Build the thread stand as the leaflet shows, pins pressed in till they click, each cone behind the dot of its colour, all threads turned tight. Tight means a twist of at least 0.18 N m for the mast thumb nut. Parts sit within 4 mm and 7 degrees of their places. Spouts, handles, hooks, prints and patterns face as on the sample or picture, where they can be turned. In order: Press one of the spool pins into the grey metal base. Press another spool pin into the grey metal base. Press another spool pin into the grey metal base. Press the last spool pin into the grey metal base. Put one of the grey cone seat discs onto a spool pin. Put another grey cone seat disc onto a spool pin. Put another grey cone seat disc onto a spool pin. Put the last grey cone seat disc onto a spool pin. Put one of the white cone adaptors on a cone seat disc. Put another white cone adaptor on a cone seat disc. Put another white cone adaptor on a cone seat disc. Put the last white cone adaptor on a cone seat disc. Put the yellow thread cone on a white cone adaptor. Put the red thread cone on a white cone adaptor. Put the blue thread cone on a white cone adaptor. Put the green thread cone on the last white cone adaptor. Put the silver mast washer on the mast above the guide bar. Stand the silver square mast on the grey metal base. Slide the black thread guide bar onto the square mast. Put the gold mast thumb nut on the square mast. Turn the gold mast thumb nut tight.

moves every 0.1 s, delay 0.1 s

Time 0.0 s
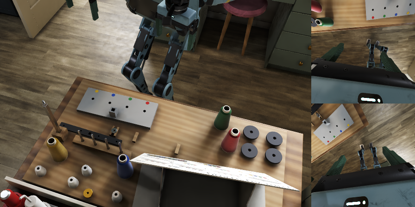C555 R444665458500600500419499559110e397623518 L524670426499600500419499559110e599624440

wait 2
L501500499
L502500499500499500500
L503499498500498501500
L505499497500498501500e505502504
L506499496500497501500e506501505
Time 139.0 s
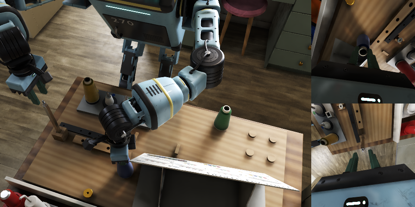C555 R420682377500600500468501405032e384643444 L479713344500600500496500600025e544657387

L494467521500498500500
L491469532500497500500
L488476541501496500500
L488482545501496500500e507486503
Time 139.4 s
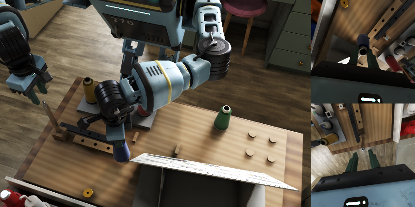C555 R420682377500600500468501405032e384643444 L475700357500600500492500600025e547650388

L487486547501497500500e504486503
L487489548501497500500
L487489548501497500500
L487490548501497500500
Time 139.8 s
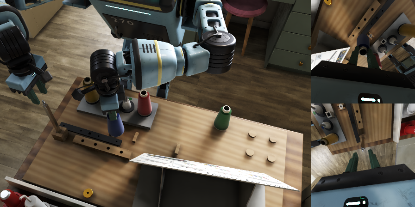C555 R420682377500600500468501405032e384643444 L470695378500600500487500599025e548645389

L487489547500497500500e492487504
L487489548500497500500e489485505
L487489548501498500500
L487490544501498500500
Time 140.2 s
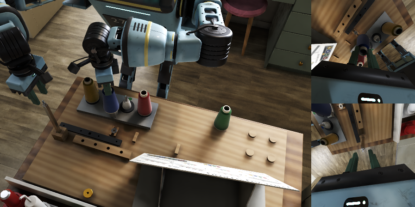C555 R420681377500600500468501405032e384644444 L465690399500600500483500598025e543639391

L489494539501497500500
L492499528
L495504517500499500500
L498504508
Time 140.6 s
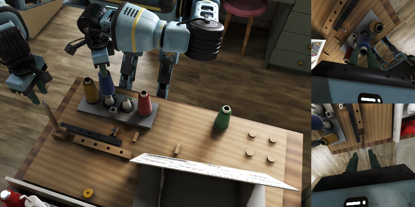C555 R420682377500600500468501405032e384644444 L462690412500600500480500598025e538637392

hold
hold
hold
L499505501
L498512501
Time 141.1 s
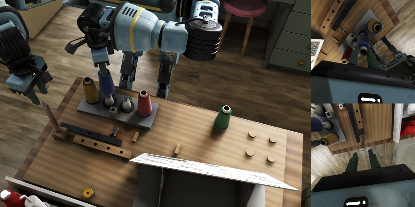C555 R420682377500600500469501405032e384644444 L462690413500600500479500598025e538638392

L498517501e498506498
L499521500e499506498
L500524500
L501526500
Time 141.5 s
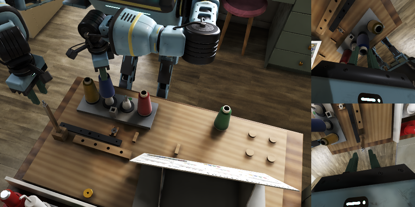C555 R420682377500600500468501405032e384644444 L461699413500600500479500598025e537641391

L501524500
L500522500
L500516500
L500509500
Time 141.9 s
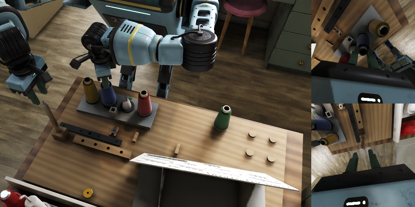C555 R420682377500600500468501405032e384643444 L461709413500600500480500598025e536647390

hold
L500502500
hold
hold
L500500500
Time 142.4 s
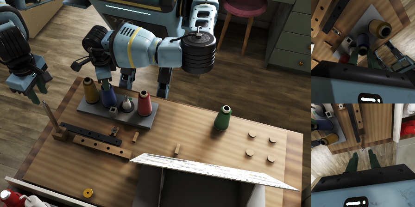C555 R420682377500600500468501405032e384643444 L461710413500600500480500598025e536647390

hold
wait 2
L500500500500500500510
hold
hold
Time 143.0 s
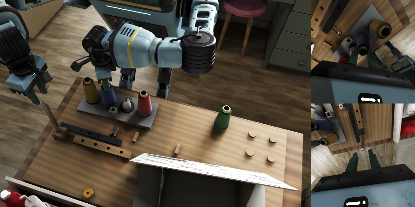C555 R420682377500600500468501405032e384643444 L461710413500600500480500598035e536647390

hold
L500497500
L501491500
L508485498
L522481495
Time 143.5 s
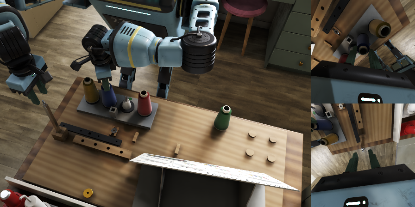C555 R420682377500600500468501405032e384643444 L462707413500600500480500598035e538645390

L536483493
L545492491e547495500
L549499490501500500509
L549501491
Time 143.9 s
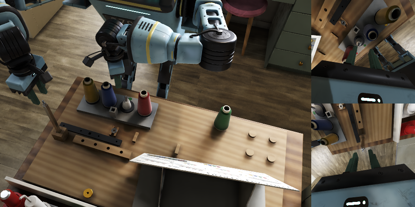C555 R420682377500600500469501405032e384644444 L478702409499600499479500598036e558643389

L549502491
L550503490
L549503490e552507516
L549503490e549507520
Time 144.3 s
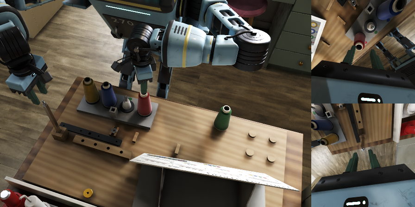C555 R420682377501600500468501405032e383643444 L500703404499600500480500598044e581647394

L549502490e550509524
L549503490e546511527
L548503490e544511530
L548502490
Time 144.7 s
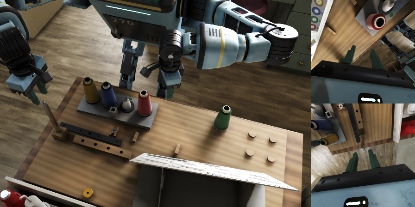C555 R420682377500600500469501405032e384644444 L522704399500600500479500598044e603652406

L549502490
L548503490
L549503489499500500500
L549502489
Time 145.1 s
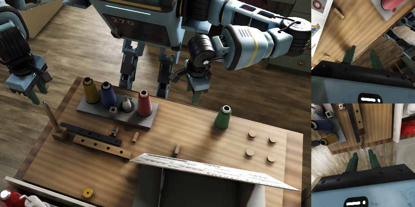C555 R420682377500600500468501405032e383643444 L544705393500600500480499598044e619659422

L547502490
L545504491
L538506492
L525508494
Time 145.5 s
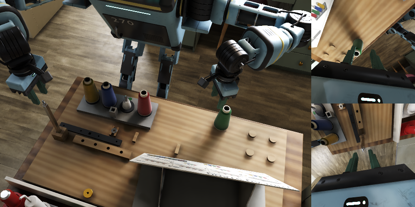C555 R420682377500600500468501405032e383643444 L564706389499600500479499598044e627663436

L514507497
L505504498
L501501499
hold
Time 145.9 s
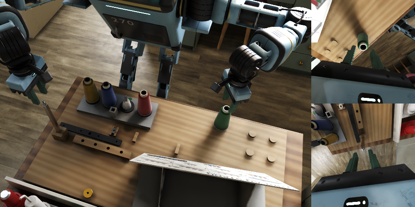C555 R420682377500600500468501405032e384643444 L569709387500600500479500598044e628664439

hold
L499506500
L499512500
L499515500
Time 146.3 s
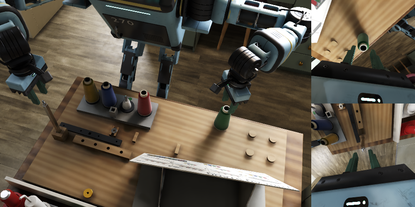C555 R420682377500600500468501405032e384643444 L569711387500600500479500598044e628664439

L500514500
L500510500
L500506500
hold
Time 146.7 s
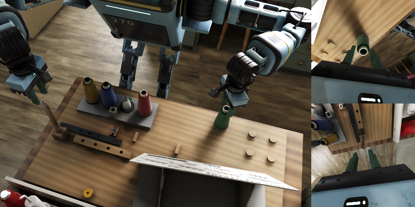C555 R420682377500600500469501405032e384643444 L569716387500600500479500598044e628665439

hold
L500500500500500500460
L500500500500500500460
L500500500500500500465
